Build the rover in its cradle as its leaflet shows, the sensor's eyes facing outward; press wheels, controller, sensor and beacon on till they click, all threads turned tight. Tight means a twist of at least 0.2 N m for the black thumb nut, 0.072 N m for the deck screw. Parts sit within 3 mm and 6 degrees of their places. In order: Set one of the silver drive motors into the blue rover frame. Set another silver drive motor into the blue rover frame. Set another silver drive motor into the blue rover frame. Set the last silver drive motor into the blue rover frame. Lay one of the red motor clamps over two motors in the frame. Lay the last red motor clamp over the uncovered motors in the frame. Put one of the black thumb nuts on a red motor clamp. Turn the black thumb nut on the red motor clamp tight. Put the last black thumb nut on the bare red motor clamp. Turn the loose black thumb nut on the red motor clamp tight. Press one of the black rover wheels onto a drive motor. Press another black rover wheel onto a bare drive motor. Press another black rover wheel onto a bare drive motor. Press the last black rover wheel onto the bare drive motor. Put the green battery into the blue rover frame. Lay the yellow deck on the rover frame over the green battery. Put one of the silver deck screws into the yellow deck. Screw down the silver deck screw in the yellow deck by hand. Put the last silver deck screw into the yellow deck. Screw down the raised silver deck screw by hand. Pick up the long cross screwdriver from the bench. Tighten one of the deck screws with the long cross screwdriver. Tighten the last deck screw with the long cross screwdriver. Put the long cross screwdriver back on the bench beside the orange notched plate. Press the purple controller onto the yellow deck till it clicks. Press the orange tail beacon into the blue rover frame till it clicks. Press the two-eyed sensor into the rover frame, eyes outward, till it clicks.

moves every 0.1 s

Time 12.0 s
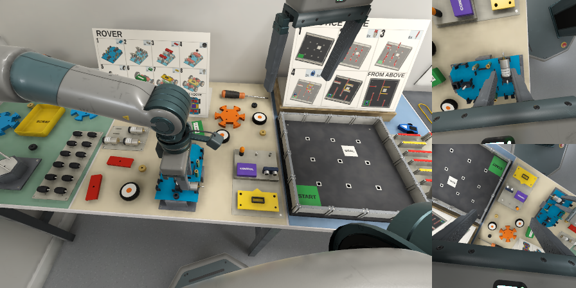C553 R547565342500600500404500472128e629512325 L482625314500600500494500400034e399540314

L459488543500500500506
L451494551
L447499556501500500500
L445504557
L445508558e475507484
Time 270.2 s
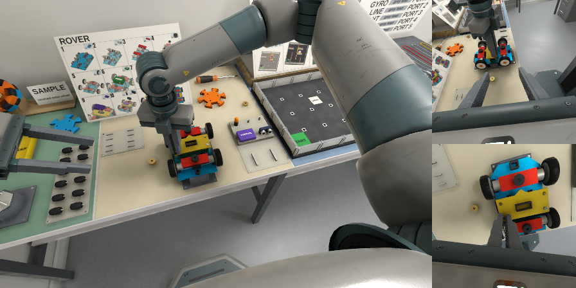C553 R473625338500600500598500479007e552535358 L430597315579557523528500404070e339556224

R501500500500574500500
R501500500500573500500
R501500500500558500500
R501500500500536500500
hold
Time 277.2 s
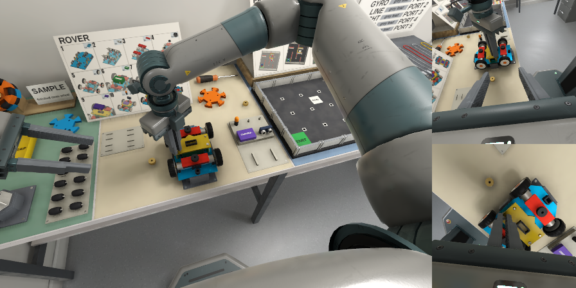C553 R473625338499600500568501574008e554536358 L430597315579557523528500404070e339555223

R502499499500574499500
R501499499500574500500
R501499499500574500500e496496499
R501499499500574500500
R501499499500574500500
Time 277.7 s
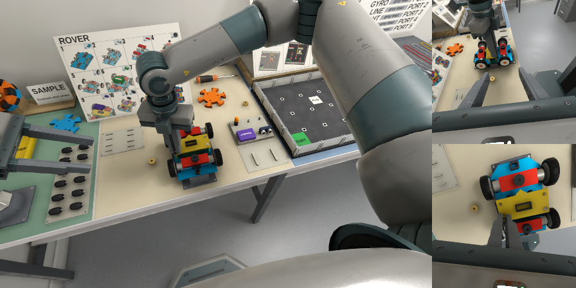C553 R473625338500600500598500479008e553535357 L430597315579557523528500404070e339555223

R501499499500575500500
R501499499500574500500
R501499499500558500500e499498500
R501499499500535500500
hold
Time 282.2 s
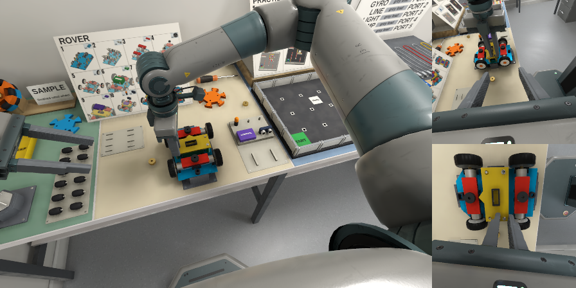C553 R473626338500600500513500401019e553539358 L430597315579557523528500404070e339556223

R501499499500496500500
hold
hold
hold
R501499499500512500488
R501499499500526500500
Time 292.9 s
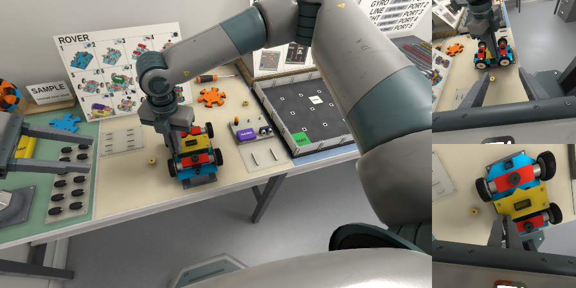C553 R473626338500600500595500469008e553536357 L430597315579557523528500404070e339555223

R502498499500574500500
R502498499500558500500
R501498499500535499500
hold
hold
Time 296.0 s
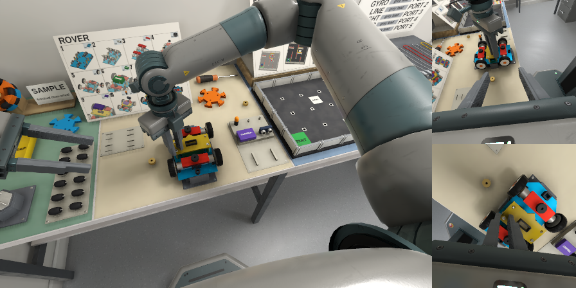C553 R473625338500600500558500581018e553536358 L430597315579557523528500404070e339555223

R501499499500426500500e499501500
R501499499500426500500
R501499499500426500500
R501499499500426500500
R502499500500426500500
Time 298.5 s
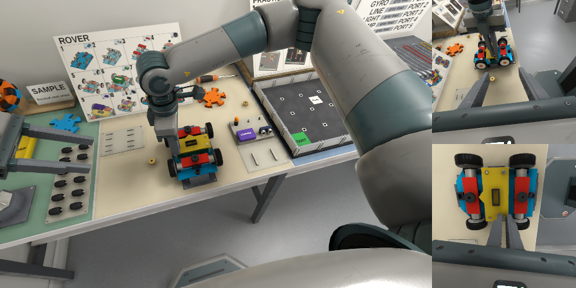C553 R473625338500600500509500400008e554539358 L430597315579557523528500404070e339555223

R501499499500545500500e499499500
R501499499500559500500
R501499499500568500500
R501499499500572500497e499499500
R501499499500574500500
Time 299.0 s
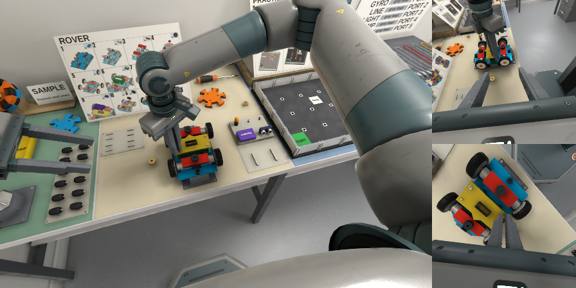C553 R473625338500600500431500428007e553539358 L430597315579557523528500404070e339556223

R501499499500574500500
R501499499500574500500e499499500
R501499499500574500500
R501499499500574500500
R501499499500574500500e499499500
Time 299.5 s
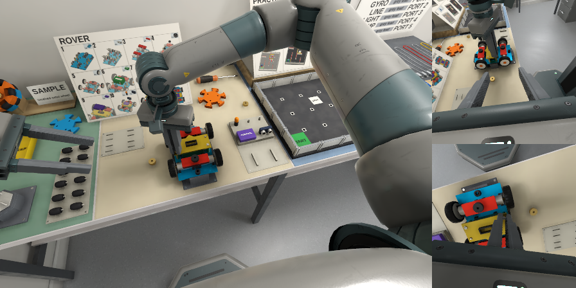C553 R473626338500600500403500523007e553539358 L430597315579557523528500404070e339556223

R501499499500574500500
R501499499500574500500
R501499499500574500500e497496499
R502499499500574500500
R502499499500574500500
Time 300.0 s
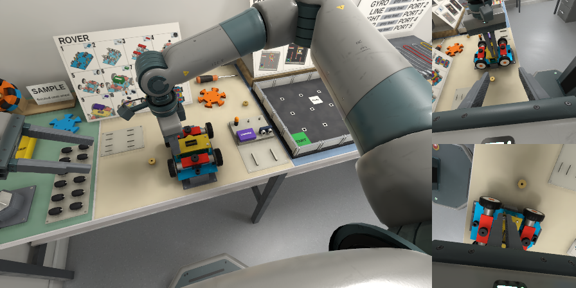C553 R473625338500600500471500596007e553537358 L430597315579557523528500404070e339555223

R502499499500574500500
R502499499500574500500
R502499499500574500500
R502499499500574500500e499499500
R502499499500574500500
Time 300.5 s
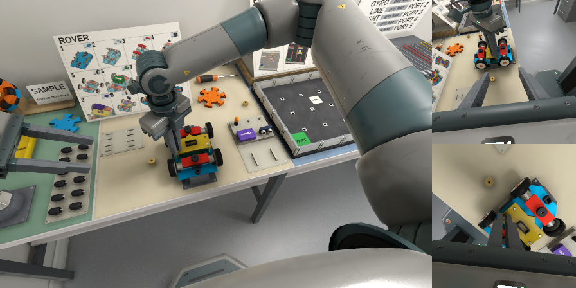C553 R473625338500600500568500574007e553537358 L430597315579557523528500404070e339555223

R502499499500574500500
R502499499500574500500e499498500
R502499499500574500500
R502499499500574500500e496496499
R502499499500574500500
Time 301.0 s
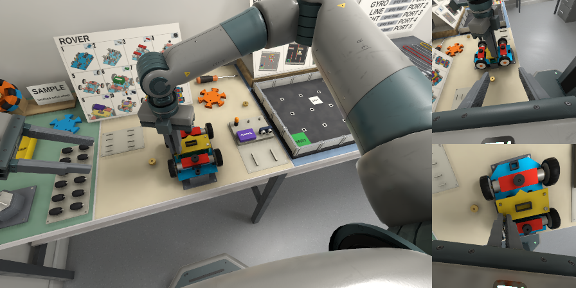C553 R473626338499600501598501479007e553536358 L430597315579557523528500404070e339555223

R502499499499574500500
R502499499499573500500e497496499
R501499499500558500500
R501499499500535500500
hold
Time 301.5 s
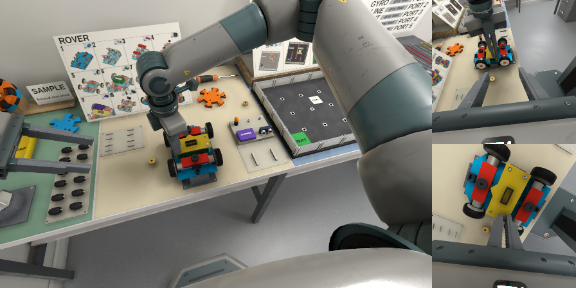C553 R473625338500600500553501415007e553534357 L430597315579557523528500404070e339555223

R501499499500505500500
hold
hold
hold
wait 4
R501500499500500500511
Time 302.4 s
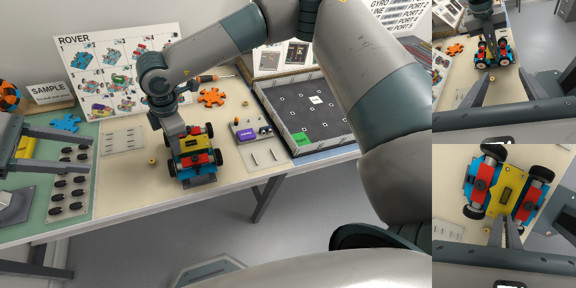C553 R473625338500600500550501414007e552534357 L430597315579557523528500404070e339555223

hold
hold
hold
R501499500500496500500
R501499500500486500500
R501499499500472500500
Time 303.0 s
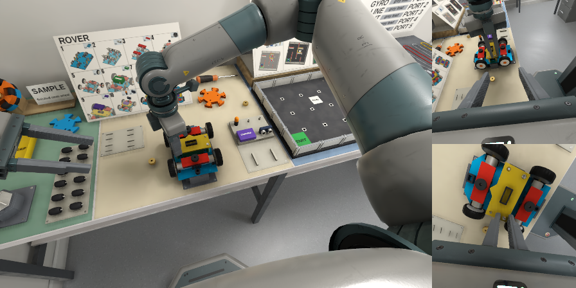C553 R473626338500600500554500416018e552534357 L430597315579557523528500404070e339555223

R501500499500454500500
R502500499500439500500
R502500499500430500500
R501500499500427500500e498502500
R501500499500426500500
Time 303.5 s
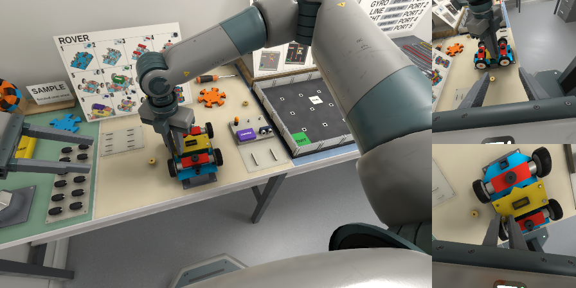C553 R473626338500600500598500481018e553536357 L430597315579557523528500404070e339555223

R500500499500425500500
R501499499500425500500
R501499499500425500500
R501499500500425500500e499501500
R501499500500432500500
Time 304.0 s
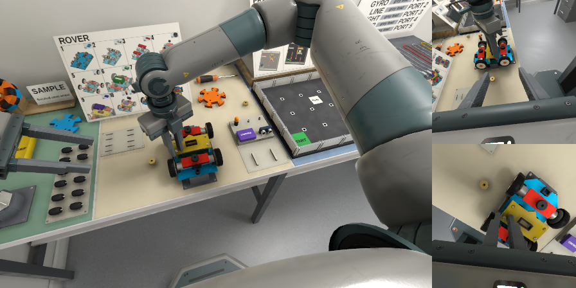C553 R473626338500600500565500576018e552537358 L430597315579557523528500404070e339555223

R501499500500453500500
hold
hold
hold
hold
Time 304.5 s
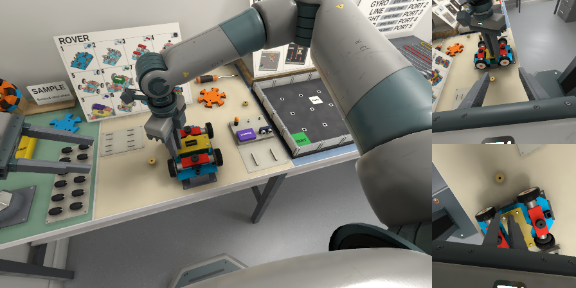C553 R473626338500600500530500596018e552537358 L430597315579557523528500404070e339555223

R501499499500511500488
R501499499500525500500
R501499499500543500500
R501499499500558500500
R501499499500567500500e500499500
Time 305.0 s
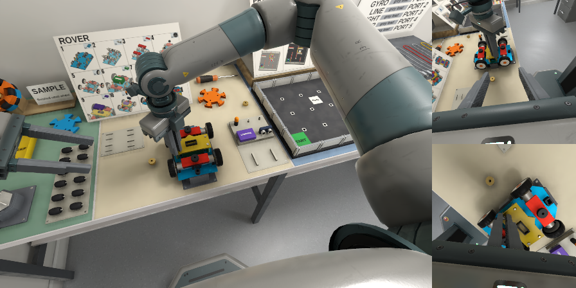C553 R473626338501600500564500577008e552537358 L430597315579557523528500404070e339555223

R501499499500571500500
R502499499500572500500
R502499499500573500500e500498500
R502499499500573500500
R502499499500573500500
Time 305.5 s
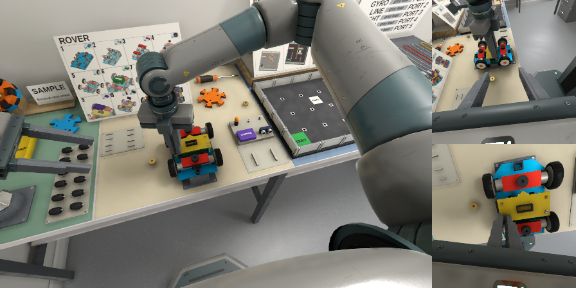C553 R473626338500600499599500487007e553536357 L430597315579557523528500404070e339555223

R502499499500573500500e500498500
R502499499499569500500
R502499499499550500500
R502499499500529499500
hold
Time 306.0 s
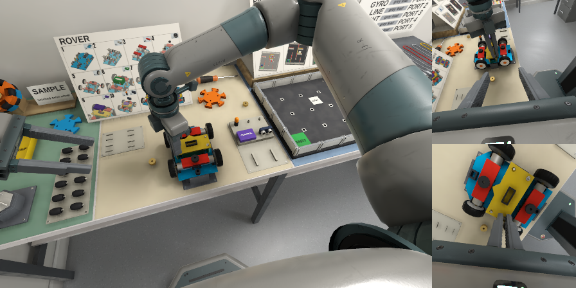C553 R473627338499600499558500418007e553536357 L430597315579557523528500404070e339556223

hold
R502499499500500500500
hold
R502499499500499500511
hold
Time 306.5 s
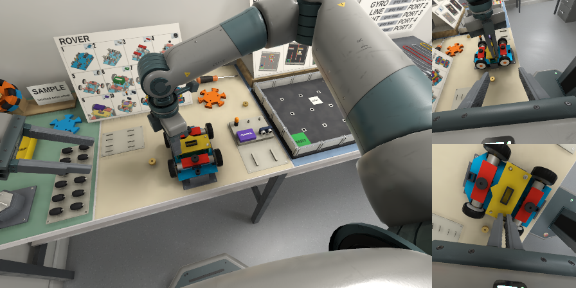C553 R473626338499600499555500416018e553536357 L430597315579557523528500404070e339556223

hold
hold
R501498499500499500500
R501496499500497500500
R501492499500494500500
R501487500500489500500
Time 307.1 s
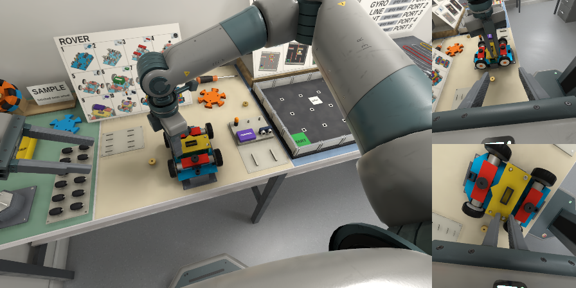C553 R473626338500600499557500418018e553535357 L430597315579557523528500404070e339556223

R501483502500483501500
R502482507500477502500
R505485516500468503500e516495500
R509490528500459504500
R512496538501451505530
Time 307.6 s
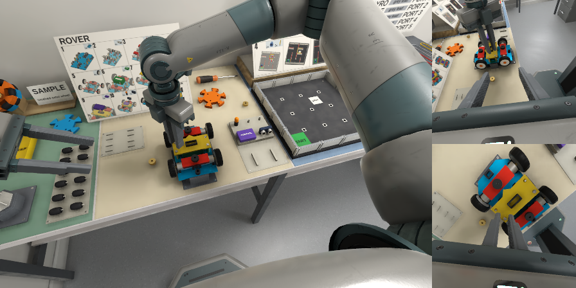C553 R474620342498600499582501443018e557532357 L430597315579557523528500404070e339556223

R514500544501447507500
R515503547502445507500
R515504549503445508500
R515504549505444508500
R514504548506445509500e523516499
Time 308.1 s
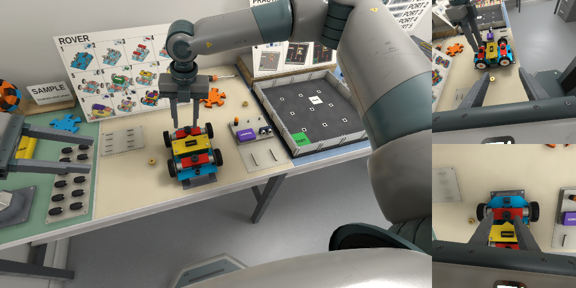C553 R479620361490599496598511515048e570539358 L430597315579557523528500404070e339555223

R514504548507446509500e518515499
R514505547507447509500
R514504547508447509500
R514505547509447509500
R514505547510448509500
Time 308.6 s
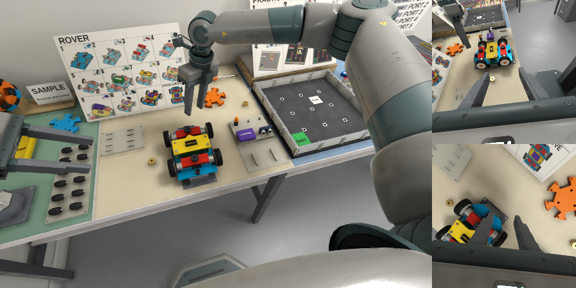C553 R484622381481598494559516579048e577545357 L430597315579557523528500404070e339555223

R514505547511448509500
R514504546512449509500
R514504545512450510500
R512503539511456509500
R510503530509466507500
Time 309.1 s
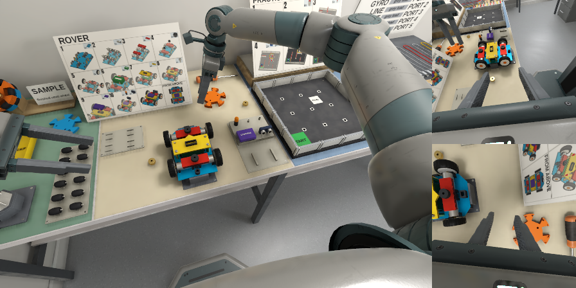C553 R489624400473596492492506599048e578553357 L430597315579557523528500404070e339555223

R506501519507478504500
R504500509504489502500
hold
hold
hold
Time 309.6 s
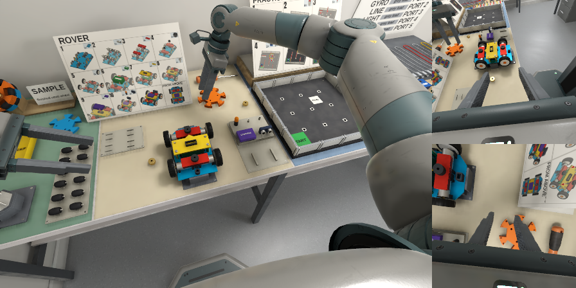C553 R490625405471595492473500596048e577554357 L430597315579557523528500404070e339555223

hold
B503499500
B511497500
R501500500 B523494500
B534491500
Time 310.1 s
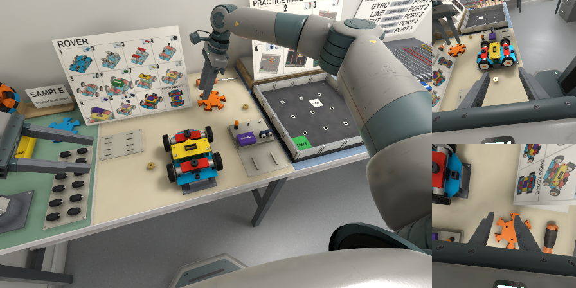C553 R490624406471595492473500596048e576554357 L430597316579557523528501404070e339556223

B542489500
B547488500
B550487500
B549487501
B546488501
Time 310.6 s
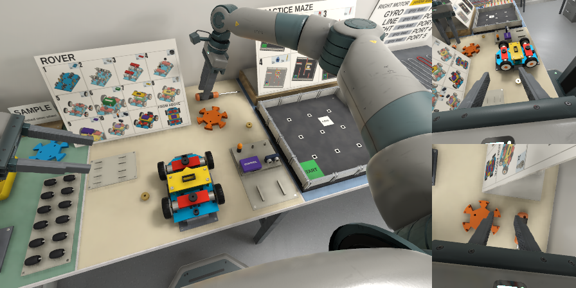C553 R490625404471595492473500596048e577554354 L430597315579557523528500404070e339555220

B540489500
B532491499
B522494500
B511497500
hold
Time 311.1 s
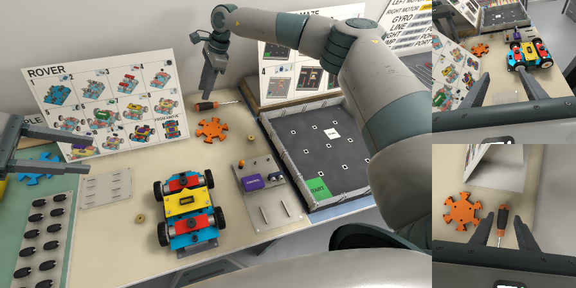C553 R490625404471595492473500596048e577554356 L430597314579557523528500404070e339555221

hold
hold
hold
hold
hold
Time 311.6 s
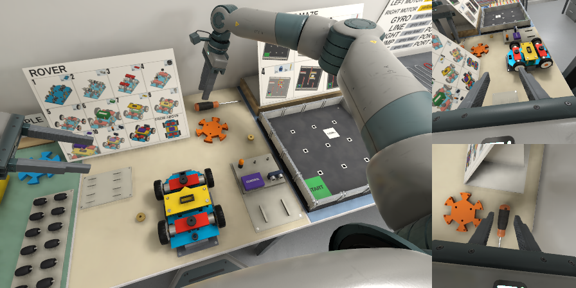C553 R490625404471595492473500596048e577554357 L430597315579557523528500404070e339555223

hold
hold
hold
hold
R501504500
R501509499
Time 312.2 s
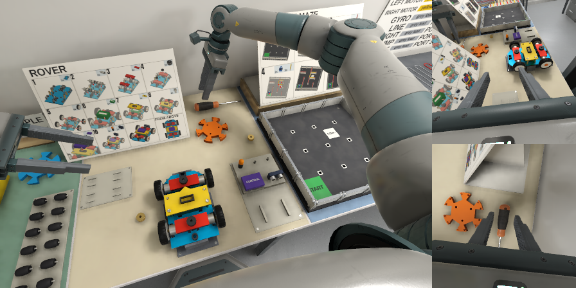C553 R490625405471595492473500596048e577554357 L430597315579557523528500404070e339555223

R501518499
R501526500
R501531500
R501532500
R501528500
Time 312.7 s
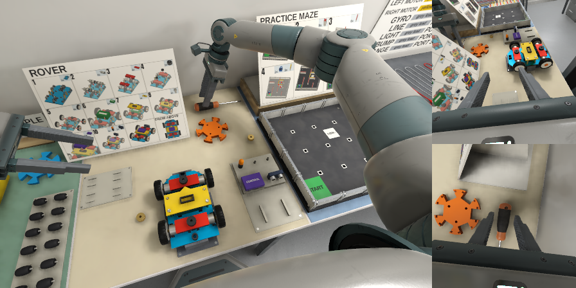C553 R490635405471595492473500596048e575560357 L430597315579557523528500404070e339555223

R501524500
R501517500
R501512499
hold
hold
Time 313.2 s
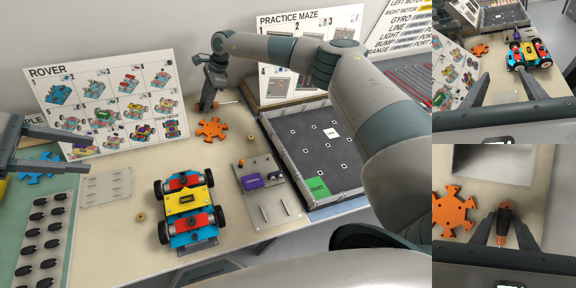C553 R490643405471595492473500596048e574564356 L430597315579557523528500404070e339555223

hold
R501499499500500500460
R501499499500500500460
R501499500500500500467
hold
hold
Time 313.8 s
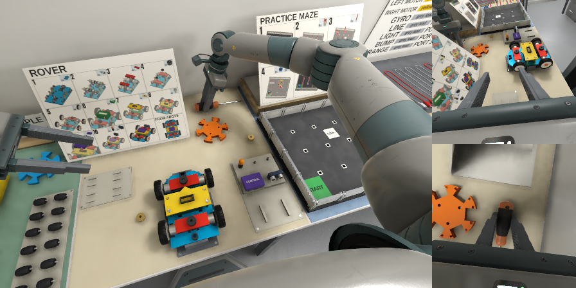C553 R490643405471595492473500596032e574564356 L430597315579557523528500404070e339555223

R501499499
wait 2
R501497499
R501494499
R501487499
R501480498
R501474493
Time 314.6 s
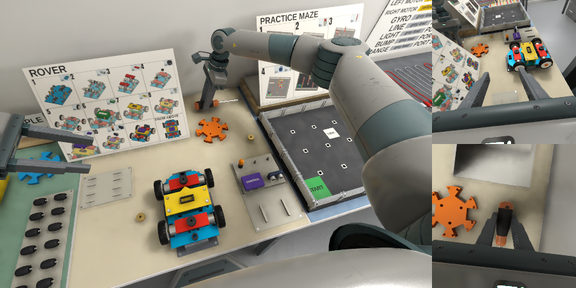C553 R490640405471595492473500596032e575562356 L430597315579557523528500404070e339555223

R501471485
R501474469
R501480454
R501488440
R500492432e528492494
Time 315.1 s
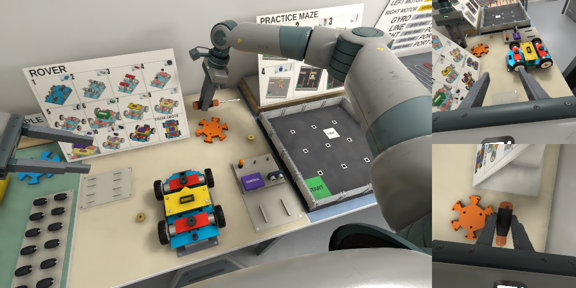C553 R490631392471595493473499596032e584557355 L430597315579557523528500404070e339555223

R499494427499499500500
R499496425
R497498425
R496500426
R492503430
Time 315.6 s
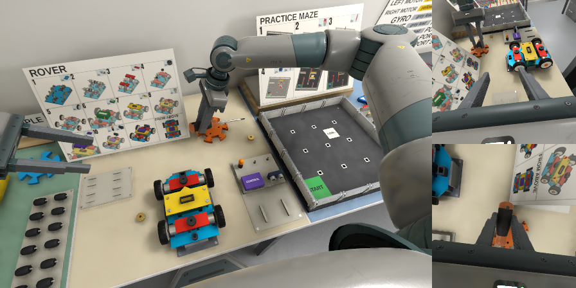C553 R489630363471595492473499596032e592555353 L430597315579557523528500404070e339555223

R488507437499499500500
R486512450e484507504
R487517465
R492517481
R497514491
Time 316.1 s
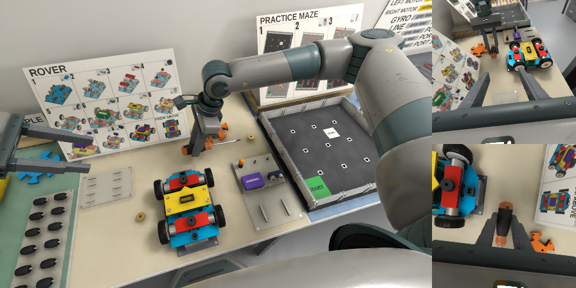C553 R484635344472595491472500596032e588558354 L430596315579557523528500404070e339555223

R500508497
hold
hold
hold
hold
R501500499
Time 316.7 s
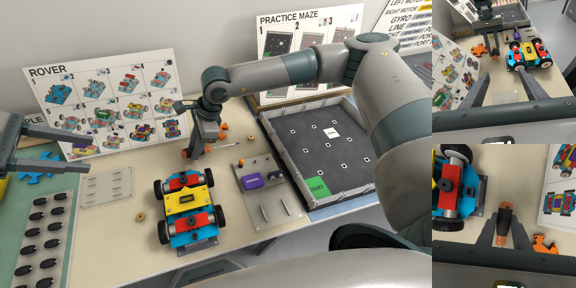C553 R484637343471595491472500596032e587560354 L430596315579557523528500404070e339555223

R501501499
R501503499
R501506500
R501510500
R501512499
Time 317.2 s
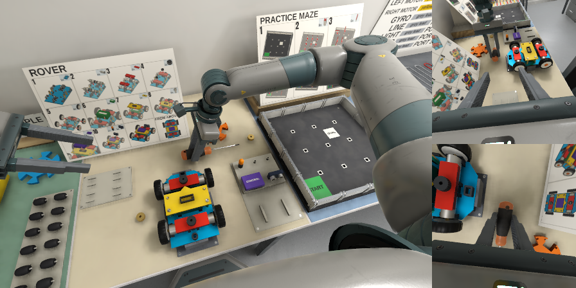C553 R484640343471595491472500596032e587561354 L430596315579557523528500404070e339555223

R501511499501500500500
R501508499
R501505500
hold
hold
hold
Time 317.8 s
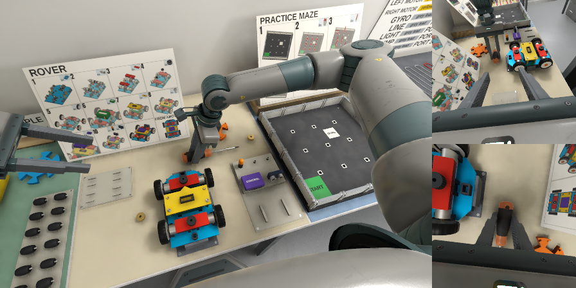C553 R484643344471595492472500596032e587563354 L430596315579557523528500404070e339555223

R501500499500500500510
R501500499500500500508
hold
hold
R501497499 L503499501
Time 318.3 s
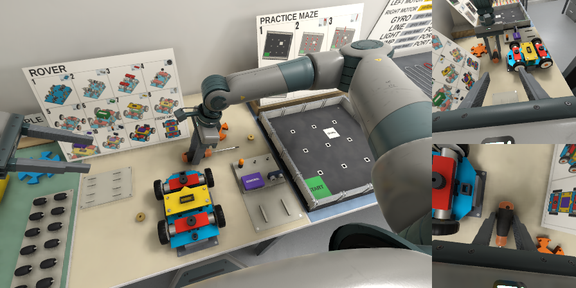C553 R484643343471595492472500596040e587563354 L430596315579557523528500404070e339555223

R502495500 L507501506
R504490501 L514503515500500501479
R506485501 L524506527
R509480502 L532508537500500502500
R513475504 L539510544
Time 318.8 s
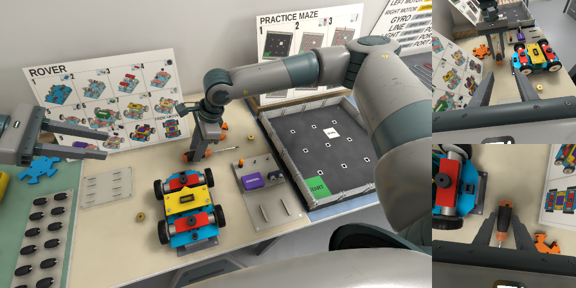C553 R486638344471595492472500596040e589561354 L437599324578558522528500404049e340558234

R521473509 L541511548500500502500e517508566
R531471515 L543512549499499502500
R543472522 L543512550
R553473527e547481482 L544512550500499502500
R559475530e551482478 L542512549500499502500
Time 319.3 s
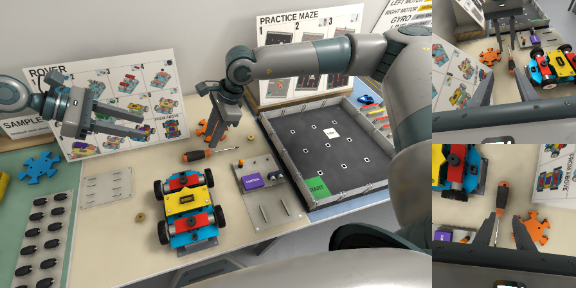C553 R501628352471595492472500596040e602554350 L454604345577560522528499404049e348561260

R561476532 L540511546500499502500
R562476532 L534509539500499502500
R562476532 L525506529
R562475532 L516503518
R562476531
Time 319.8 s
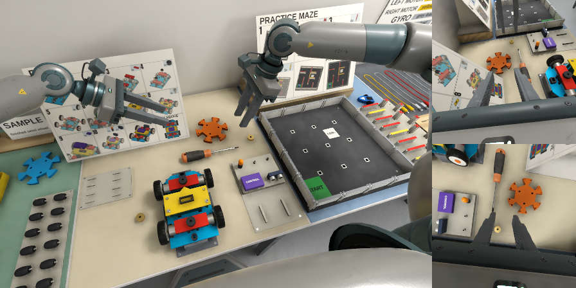C553 R525618365471595492472500596040e622549339 L465608358575562522528500404049e358563278

R561475532e530490477 Le504502505
R561475532e525489479
R561475533
R562476532
R560477531
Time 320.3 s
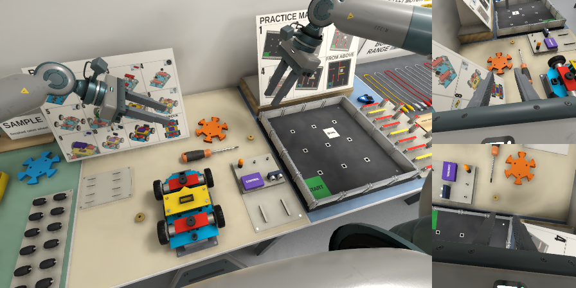C553 R550608379471595491472500596040e633545329 L465607359575562522529500404049e359563279

R557478529
R548480525
R536485518
R523490511
L499500499
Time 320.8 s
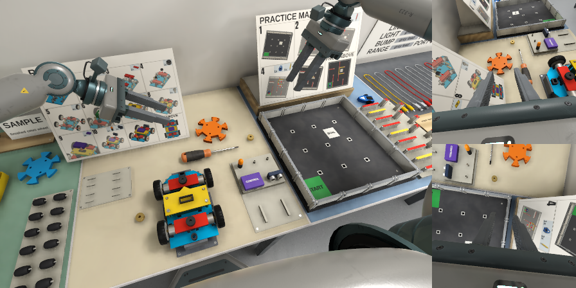C553 R567602388471595491472500596040e637544326 L465607359575562522529500404049e359563279

R504497502
hold
hold
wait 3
R498499498
L498499498
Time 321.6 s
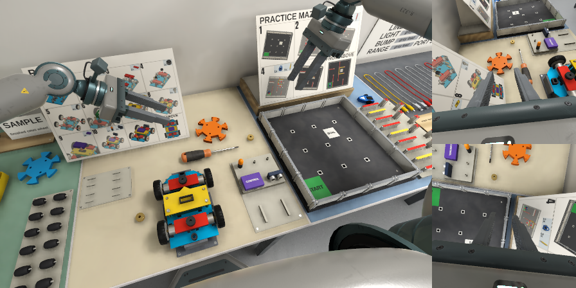C553 R567602389471595492472500596040e637544326 L465608359575562522529500404049e359563279

hold
hold
L499499499
R499498499
hold
B499500500
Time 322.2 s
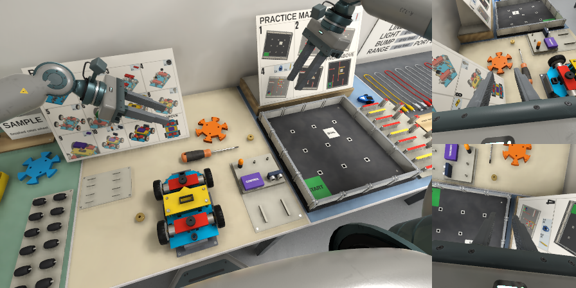C553 R567602389471595492472500596040e637544326 L465608359575562522529500404049e359563279

B492502500
B480505500
B466509500
B454512499
B445514499
